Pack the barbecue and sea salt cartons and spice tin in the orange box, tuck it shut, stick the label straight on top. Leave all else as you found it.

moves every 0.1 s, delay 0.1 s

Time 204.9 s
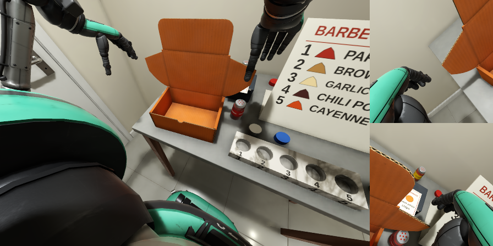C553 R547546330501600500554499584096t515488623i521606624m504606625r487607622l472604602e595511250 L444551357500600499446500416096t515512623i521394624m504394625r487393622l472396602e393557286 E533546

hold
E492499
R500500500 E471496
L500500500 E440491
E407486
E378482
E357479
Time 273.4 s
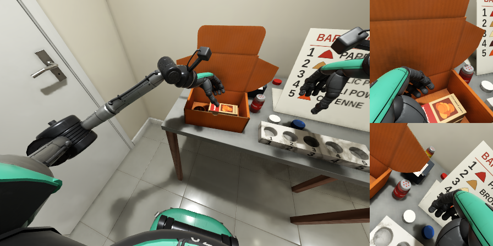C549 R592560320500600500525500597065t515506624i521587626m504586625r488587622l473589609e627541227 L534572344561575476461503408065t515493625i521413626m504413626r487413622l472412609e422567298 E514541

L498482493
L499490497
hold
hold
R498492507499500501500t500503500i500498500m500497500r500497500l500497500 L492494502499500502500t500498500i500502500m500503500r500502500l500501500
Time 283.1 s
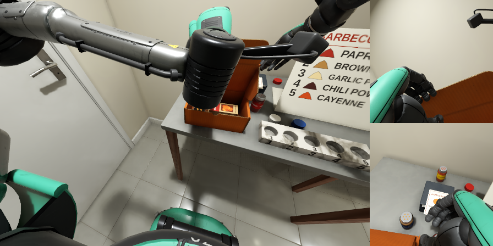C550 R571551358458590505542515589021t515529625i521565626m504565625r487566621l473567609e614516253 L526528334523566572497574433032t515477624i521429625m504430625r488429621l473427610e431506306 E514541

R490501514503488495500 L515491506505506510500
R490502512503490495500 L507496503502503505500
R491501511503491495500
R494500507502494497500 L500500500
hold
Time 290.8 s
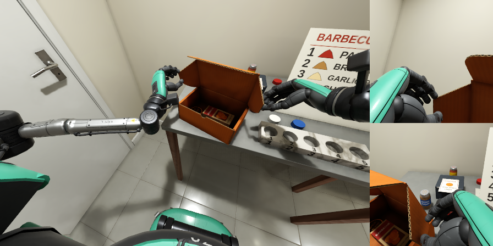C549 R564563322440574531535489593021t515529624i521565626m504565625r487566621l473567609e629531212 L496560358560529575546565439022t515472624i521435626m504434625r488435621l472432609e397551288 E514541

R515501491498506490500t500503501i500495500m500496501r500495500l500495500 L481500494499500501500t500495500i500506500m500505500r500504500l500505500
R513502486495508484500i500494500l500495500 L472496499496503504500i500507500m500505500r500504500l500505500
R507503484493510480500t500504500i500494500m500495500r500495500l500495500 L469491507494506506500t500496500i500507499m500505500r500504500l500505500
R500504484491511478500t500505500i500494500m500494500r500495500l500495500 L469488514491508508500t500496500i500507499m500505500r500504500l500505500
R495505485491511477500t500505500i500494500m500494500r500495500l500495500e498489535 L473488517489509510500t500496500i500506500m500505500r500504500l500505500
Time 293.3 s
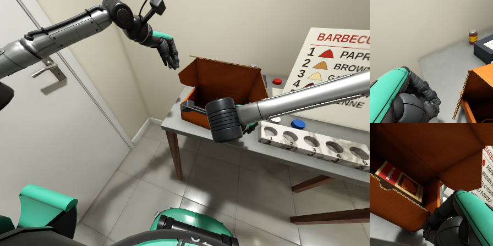C550 R543583313523597508559479578000t514539624i521549625m504549625r487551622l473553609e591503269 L493554369535594494463508407000t515458624i522449625m504451625r488449621l472447609e402527296 E514541

R513500508
R510498505
R511490499501499502500
R514479494501497504500e525498477
R522466495501496505500
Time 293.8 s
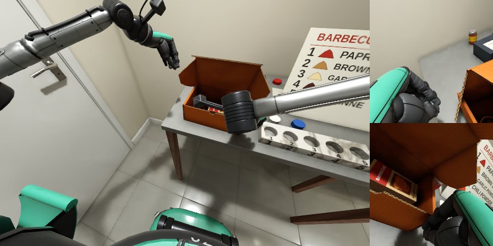C550 R550581316522597509558480579000t514539624i521549625m504549625r487551622l473553609e598503265 L493554369535594494463508407000t515458624i522449625m504451625r488449621l472447609e402527296 E514541

R530457499502494507500t500503498
R538456505502492509500 Lt501498499
R543460510502492510500t500504498
R541471515502492510500 Lt501497499i499503499
R535482519503492510500
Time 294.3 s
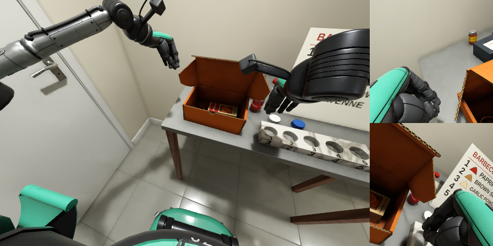C549 R566561317507599513552485584000t514539623i521548625m504549625r487551622l473553609e618504239 L493554369535594494463508408000t515459623i522449625m504451625r488449621l472447609e402527296 E514541

R525490520503493508500
R517493521502494507500
R511494527502493508500
R508494532502492510500e499501505 Lt500498499
R505495530502492509500
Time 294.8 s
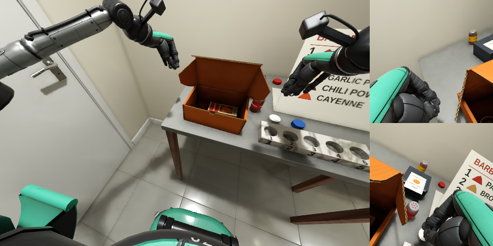C550 R578555328489598517542489590000t514539623i521548625m504549625r487551622l473553609e624512228 L493554369535594494463508407000t515458623i521449625m504451625r488449621l472447609e402527296 E514541

R502496524502493508500
R500499515502493509500
R499500509502493509500
R500500504
hold
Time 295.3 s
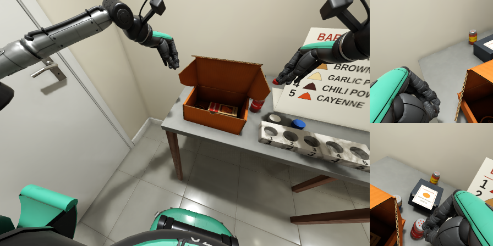C550 R579553339473595517532492594000t514539623i521548625m504549625r487551622l473553609e624513231 L493554369535594494463508407000t515459623i521449625m504451625r488449621l472447609e402527296 E514541

hold
hold
hold
R497500499 L503500499500501500500
R493500497500501501500 L506500498500502500500
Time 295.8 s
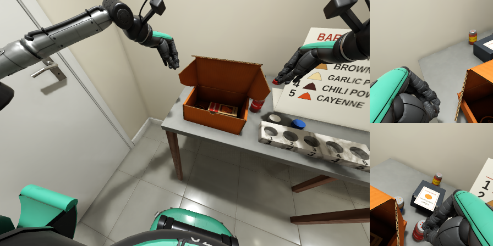C550 R579553340470594518530492595000t514539623i521548625m504549625r487551622l473553609e624514231 L493554369535594494463508407000t515459623i521449625m504451625r488449621l472447609e402527296 E514541

R488501495500503500500 L510501496500503500500
R486502494500504500500 L513502494500504500500
R484502494500504500500 L515502493500504500500
R484502495 L515502493
R485502496500501500500 L513503490500501500500
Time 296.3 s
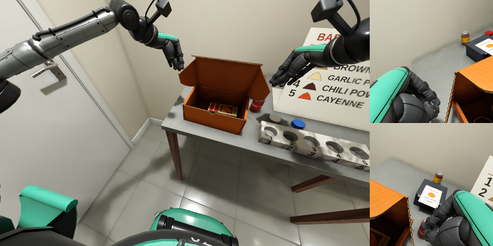C550 R573554338471594519534492594000t514539623i521548625m504549625r487551622l473553609e624513232 L499555367534594492458508410000t515459623i521449625m504451625r488449621l472447609e404527298 E514541

R486503497 L510503488
R487502498 L509502488
R486501499t502513496i500497498m500498499l500498500 L509501489t502493499i499505499
R487501501t503521492i499492496m500496498l500499500 L510501491t503483494i499511496m500504498
R489500503t504527488i498489494m500494496l500500499e494493509 L509501494t504473487i499516492m500507496
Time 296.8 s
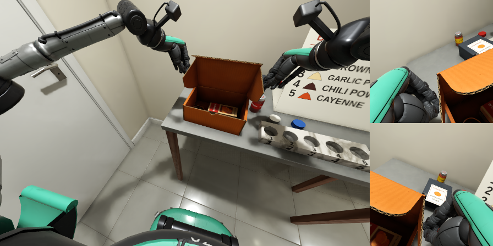C550 R566555336471594519535492593000t514540623i521548625m504549625r487551622l473553609e622512235 L504556362534594492457508410000t515459623i521449626m504451625r488449621l472447609e405527298 E514541

R491500503t505529486i498487493m500493496l500501500 L509501495t504472486i499517492
R492501501 L507501495t505474487
R493504497 L503504493e499497499
R494508492t506522489i501487494m502493497 L499508490
R494512488t505513494i502491497m501496498 L496512487t504483491i502514494m501504498
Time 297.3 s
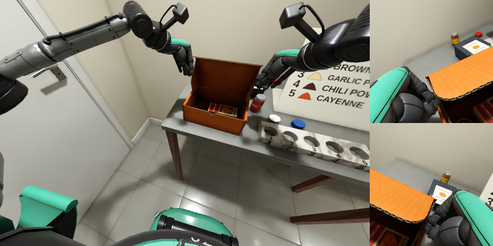C550 R561556337471594519535492593000t511546622i519550625m503550625r487551622l473553609e621510238 L507557359534594492457508410000t513454622i518448626m503451624r488449621l472447609e406527299 E514541

R493516486t503504498i501496499m501498499 L495516486t503492496i503509497m501502500
R493519486t501497500i499501500m500500499 L494519485t502501500i502504499m501499501
R494522486 L494522486t501503500i500502499
R496523488i500501500 L495523488
R497524490m500499500 L496524491i500501500
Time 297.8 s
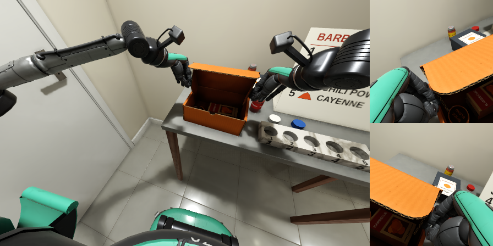C550 R558564331471594519535492593000t513543622i522550625m503551625r487551622l473553609e622513236 L505564352534594492457508410000t514457623i522448626m504451625r488449621l472447609e401530295 E514541

R498521493 L497521493i500501500
R498517495 L498517496
R499510498i500499500 L499510498
Rt501501500
Rm501499500
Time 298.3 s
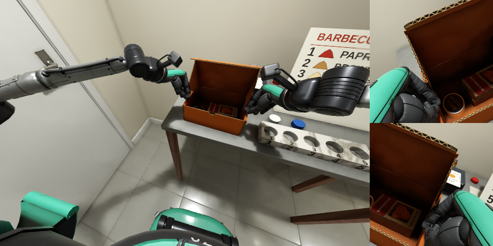C550 R557575327471594519535492593000t513542622i522551625m503551625r487551622l473553609e623517236 L503575348534594492457508410000t514459623i522449626m504450625r488449621l472447609e398533293 E514541

hold
R501498500r500501500 L500499500
R503494502501502499500t501495501i500505501m500505500r500507501l499506501e499496500 L499495503501499500500t500505501i500495501m500494501r499494501l499494501
R505489504501504499500t501483502i500517502m500515501r500514501l498515501e498494501 L499489507501497500500t500516502i500483502m500485501r499486501l499487501
R506484507502505499500t500476501i500523500m500523500r500522500l500521500e498493501 L501483511502496499500t500522502i500480501m500481501r500482500l500479500
R508480511502505500500t500481500i500518500r501518499l501517499e496490502 L503479514502495499500t500518500i501481499m500481500r500481500l501482499
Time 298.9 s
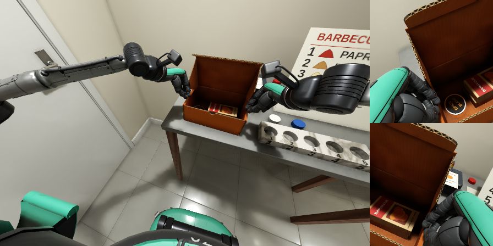C550 R558573327472594520537491593000t514540623i522553626m504553625r487555622l472556610e623516236 L503574349534594493458509410000t514461623i522447626m504447626r487446622l472444610e398532293 E514541

R510476517501505500500t500490500i500515498m500511500l501510499e495490505 L506476518501495500500i499483498m500488499r500488499
R510474522501505499500i499510498m500504500r500504500l500505499e495490507 L509474523501496500500t501503500i499490497l501495499
R512472526501504499500i498507498e494491509 L511472528501496499500i498494498l500498500
R513473527501504500500t501500500i499499499l500501500e493490509 L510473530501496499500i499500499
R511477523501503500500t501501500i500496501 L509476525502497500500i500503501m500499500
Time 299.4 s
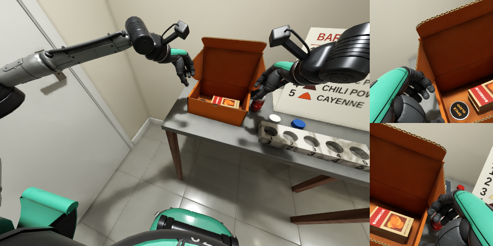C550 R563560337475593525545488588045t514518624i521580625m504575626r487576622l472578609e621511239 L507561361536593498466511407044t515482624i521420624m504425625r487425621l473422609e405529298 E514541

R506484517501501499500 L507484517502499500500i501505501e513492508
R501490510502497499500i500497501 L505491509502504500500
R497496505502491499500 L503497502502509500500
R494501503501484498500i500499500 L504500498502516500500
R493501504501478498500 L506501498502522500500
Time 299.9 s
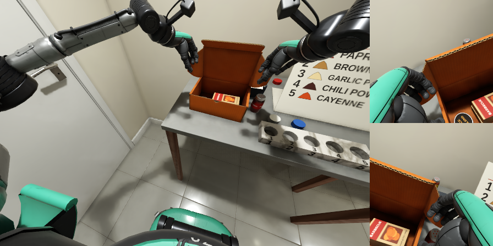C550 R566553345475593527545486588042t515518624i521576626m504575626r487575622l472578609e619509241 L510554369536593500465513407042t515482624i521424625m504424625r487425621l472422609e411526302 E514541

R493501504501475498500 L509502497502525500500r501499501
R493502504501476499500 L509502497502524500500
R494502503501480500500 L507501498502519500500
R495502500501486500500 L505502497501514500500
R494503492501493500500 L500503490
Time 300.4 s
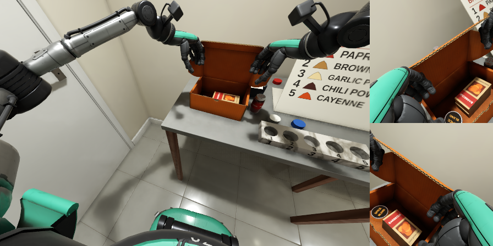C550 R562553347469594517504484599042t515518624i521575626m504575626r487576622l472578609e620512241 L514554367533594489430516430042t515482624i521425625m504424625r488424622l472422609e414530304 E514541

R492505485e504499491 L496505484500502500500
R492506482502500500500 L493506482501500499500
R493506482504501500500 L492507483503499497500
R495509483505502500500 L491509485503498496500
R496509486506502501500 L492509486503498495500
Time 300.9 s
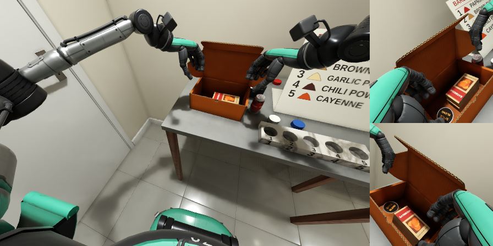C549 R559556342469593517498481598042t515518624i521575626m504575626r487576622l472578609e622514237 L513557361534593488426518435042t515482624i521425625m504424625r488424622l472422609e409533301 E514541

R498506491 L495506491
L498502497501500499500
hold
hold
R505492498 L495492503e498494499
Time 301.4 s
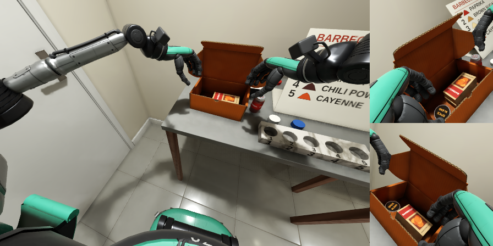C549 R557559337468592524500475597042t515518624i521575626m504575626r487576622l472578609e624516233 L510560356539592493429525434042t515482624i521425625m504424625r488424622l472422609e404534297 E514541

R512483497 L489483507499500500500
R519477501500501500500 L486477515499500501500
R523477506499501500500 L487477520
R521482509 L490482521499500501500
R517486512499500500500e498494502 L494487521
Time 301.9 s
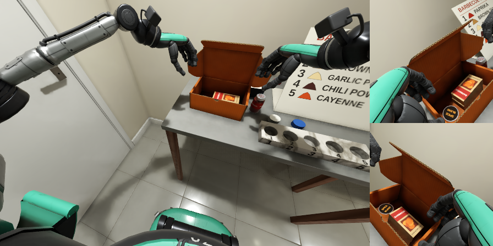C550 R564551337468592524501476597042t515518624i521575626m504575626r487576622l472578609e625515230 L505552362538592492429523434042t515482624i521425625m504424625r488424622l472422609e405531298 E514541

R517487517499500500500e496493508 L497488526499501501500
R521486524498500500500e494493514 L500487534499501502500
R524489534497499499500 L506488543499501502500
R526493541497499499500 L512493548498501503500
R521501542496499500500 L518500545498501503500
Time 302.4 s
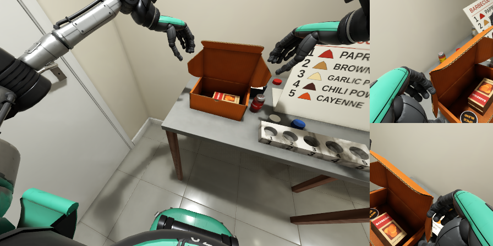C549 R575544348469593520501479598042t515518624i521575626m504575626r487576622l472578609e622513236 L504545378536593489427520434042t515482624i521425625m504424625r488424622l472422609e417528306 E514541

R515507539496499500500 L521506537499501503500
R508511528497498499500 L518510524499501503500
R502512517498499499500 L513511512499501503500
R499508508498500499500 L507507504
hold
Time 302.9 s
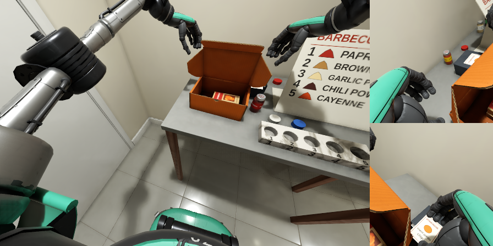C550 R582547364469594513498486599042t515518624i521575626m504575626r487576622l472578609e615514251 L513548394530594484424513436042t515482624i521425625m504424625r488424622l472422609e446524312 E514541

L500501500
R499500499501500500500 L500500500500500501500
L500500500
hold
hold
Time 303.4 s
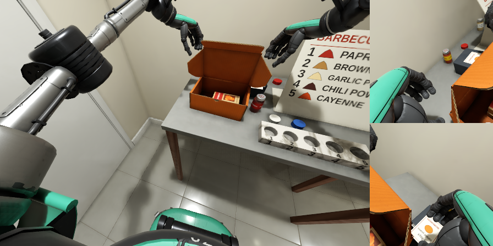C550 R582548365470594513498486599042t515518624i521575626m504575626r487576622l472578609e614514252 L513549394529594484424513436042t515482624i521425625m504424625r488424622l472422609e449524312 E514541

R497502499 L501503498
R494506499 L502506497500499500500
R491509498500501500500 L504509495
R489509497 L505509492500499500500
R487506497500501500500e498496500 L506507490
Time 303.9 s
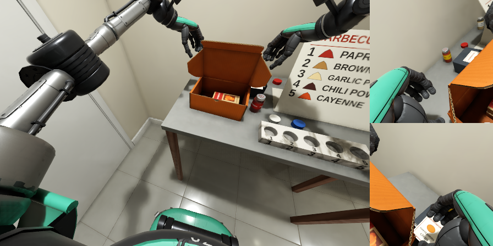C550 R580551365470594513499486599042t515518624i521575626m504575626r487576622l472578609e614515252 L514551393529594484425512435042t515482624i521425625m504424625r488424622l472422609e446526312 E514541

R487504497e498494500 L506503490e486501498
R486501497 L507501490
R487502498 L507501490
R487501500 L508501490
R487502501 L509502491
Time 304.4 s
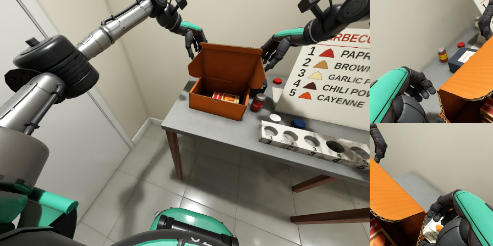C550 R574552364470594513499486599042t514518624i521575626m504575626r487576622l472578609e614513252 L518553388529594485425513435042t514482624i521425625m504424625r488424622l472422609e439527312 E514541

R488502501 L509502492
R490502500t503500501 L507502493500499499500
R491503498t504501501 L505503492t504499500
R494504495501501500500t504501501 L501505491501499498500
R494506489504502501500t504502500 L497507488503499497500t505499500
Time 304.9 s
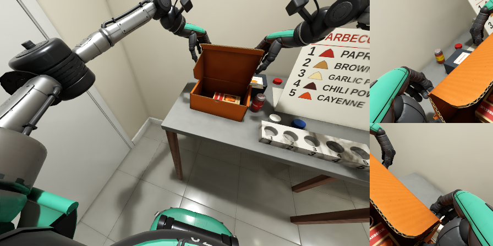C550 R568553364470594513499486599043t513517625i521575626m504575626r487576622l472578609e613512254 L521554384530594485426513435043t512482624i521425625m504424625r488424622l472422609e437528312 E514541

R494508484506502501500t504502500 L494509484504498496500
R494509482507503500500 L492510482504498495500t505500500
R494511482507503500500 L491510482504498494500
R495509487 L494508488
Rt502502499 L498504495501499498500
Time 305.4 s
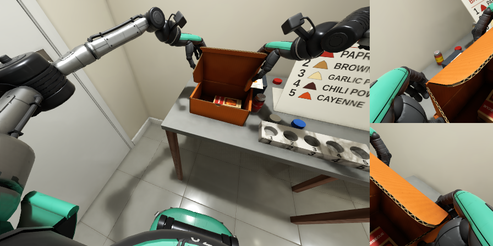C550 R565557357470592524503476597044t516518625i521577626m504575626r487576622l472578609e617512246 L518559377537593492429523434042t516481624i521425625m504424625r488424622l472422609e422533308 E514541

R500503500500500500500i500496500 Lt502500501
Rt501502499
hold
Ri500496499 Lt501499500
R501498502498499500500t500503500i500495499 L501497501499500501500
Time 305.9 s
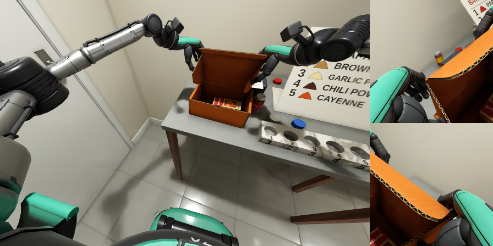C550 R564558356470592525503475597044t517518624i521577626m504575626r487576622l472578609e618512245 L518560375539592493430525433042t516482625i521425625m504424625r488424622l472422609e420534307 E514541

R501495504497498500500e496496505 L502494503498500502500
R502492506497498500500t499503500e495493505 L504490504498500502500t501499500
R502489506497498500500 L504489503498500502500
R502490503 L505491501t500499500
R502493500t500504500 L506494499500500501500
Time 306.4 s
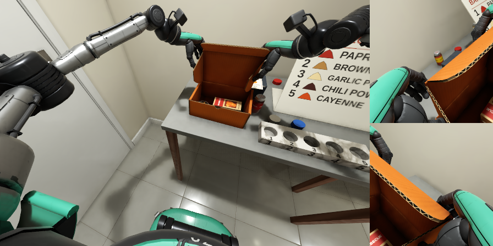C549 R565556358469593519501480598043t515517624i521575625m504575626r487576622l472578609e616511247 L519557377536593490429520433043t516482625i521425625m504424625r488424622l472422609e423532308 E514541

R503495498 L507496497
R503496498t501505500 L506497496
L504498497t502498499
hold
L500499500t502497499
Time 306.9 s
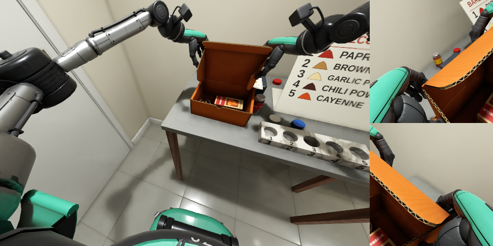C549 R567554357469593519501480598042t514518625i521574625m504575626r487576622l472578609e617511247 L522555376535593490428520433043t514483624i521425625m504424625r488424622l472422609e425531309 E514541

Ri500498500 Lt502497500
hold
R500501500 L501501500
R501504502i500498500 L502504502
R501508504 L504507503t503498500
R501510505t502503499i500498500 L505509503
R501509503 L504508502
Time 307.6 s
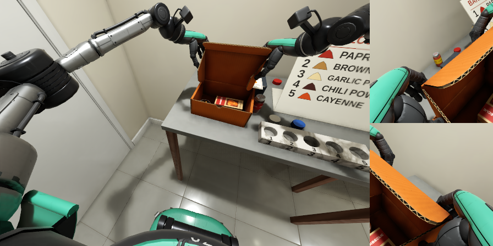C549 R567556358469593519501480598041t515519625i521575625m504575626r487576622l472578609e617511247 L522557377535593490428520433042t515482624i521425625m504424625r488424622l472422609e426531309 E514541

R500505500 L503505499
R499505497501501500500 L501504496501499499500
R497505494502501500500 L499505493502499498500
R496506491504501500500i500499500 L496506491502499497500t501498500e483502494
R496507489504501500500 L495507488502499496500
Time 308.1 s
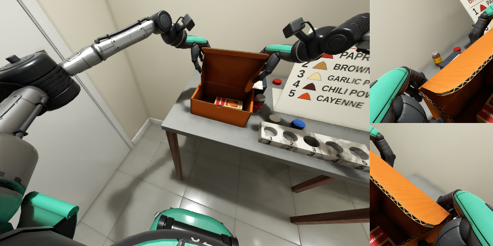C549 R567559358469593521501478598041t516519624i521575626m504575626r487576622l472578609e617512247 L523560376536593492429522433042t516482624i521425625m504424625r488424622l472422609e425533309 E514541

R497508488504502500500t501501501 L494508488503499496500
R498508487505502500500 L494508489503498497500
R499508488504501501500t500501500i500499499 L495508490502498497500
R501507490503501501500 L496507492502499497500
R501505494502501500500 L497505495t501500500
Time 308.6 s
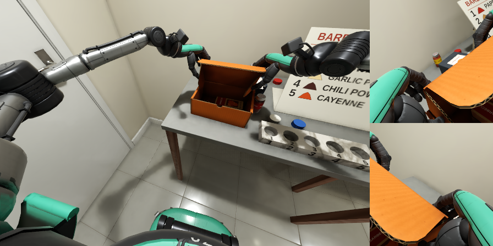C550 R565562352469591529503471596041t515519625i521575626m504575626r487576622l472578609e621514241 L521563371542591497432528432041t515480624i521425625m504424625r488424622l472422609e416535305 E514541

R500503497t501501500
L500501499
Ri500497500 Lt501501500
hold
L500500499t501501501
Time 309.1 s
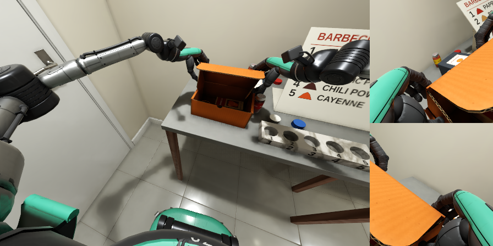C550 R565564350469590531504469595042t514518624i521576625m504575626r487576622l472578609e622516239 L520565369544590498433531433041t515480624i521424625m504424625r488424622l472422609e414536304 E514541

R498500498t502501500 L498500498t501501501
R496500496 L496500496
R493500492 L493500493
R490500490e501499497 L491500490
R488500488i499497501e501499497 L489500488
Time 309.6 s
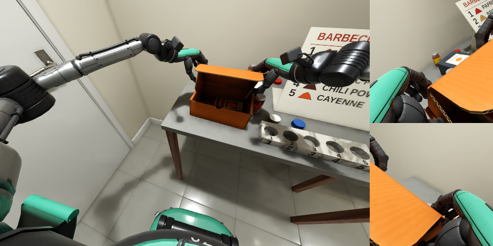C550 R563564348469590531504469595042t515518624i521576625m504575626r487576622l472578609e622516239 L517565367543590498433531433042t515482625i521424625m504424625r488424622l472422609e412536303 E514541

R488500488e501499497 L488500487
R489500489t502502500 L489500488t502501499
R490500490 L491501490
R492501493i500498499 L493501493t502500499
R495501495 L496500495
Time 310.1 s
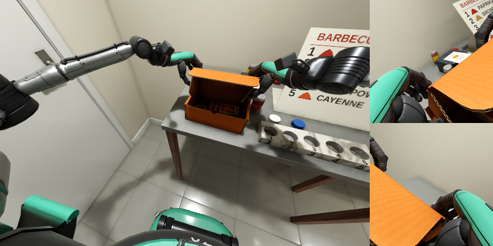C550 R558564343469590531504469595042t515518624i520575626m504575626r487576622l472578609e623516237 L512565361544590498433531432043t515482624i521424625m504424625r488424622l472422609e405535298 E514541

Ri501498499 L498500498
hold
R499500500
Rt502502500 Lt501499501
R500500499500499500500 L500500499
R503502497500495500500 L498501498
R506503494500491500500 L496503496500501500500
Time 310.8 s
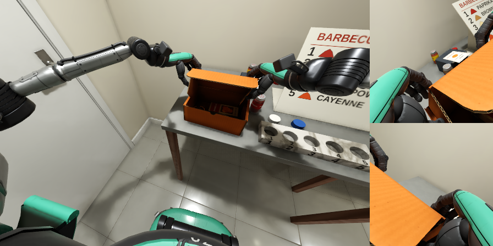C550 R557565342469590530504469595042t515518625i521575625m504575626r487576622l472578609e623516237 L511565361544590498433531433043t515482625i521425625m504424625r488424622l472422609e404536297 E514541

R508505491499491500500 L495505494499502501500t501499500
R507507488498492500500 L494507492499503501500
R502508488497494500500 L494508490499503502500t499500500
R499509489497496499500i499497500 L495510489498503502500
R497510490497498499500t499499500 L496511490498502502500i500502501
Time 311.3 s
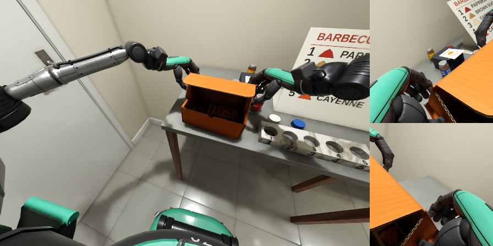C550 R560567337465591524491471595040t517519625i521574625m504575626r487576622l472578609e625517232 L508568357542591495430529435042t516481625i521423625m504424625r488424622l472422609e401536295 E514541

R496511491 L496512491498502502500
R496510493498499500500t498499500 L497511492498501502500i499503500m500501500
R498508495498499500500t499499500i500499500 L499509494498501502500
R499504497 L500506497
Ri500501500 Li501500500m501503500
